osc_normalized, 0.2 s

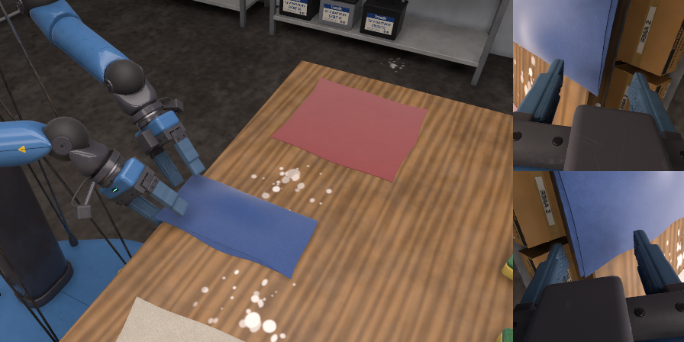R 454 13 10, 69 21 -69, 71 1 71, 72. L 427 111 13, 69 -20 -69, -71 -1 -71, 72. Camera 863 -419 667, -33 64 -69, 89 46 0

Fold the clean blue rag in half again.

[0.001, 0.000, 0.011, 0.000, 0.000, 0.000, -0.54, 0.099, 0.005, -0.065, 0.000, 0.000, 0.000, -0.52]
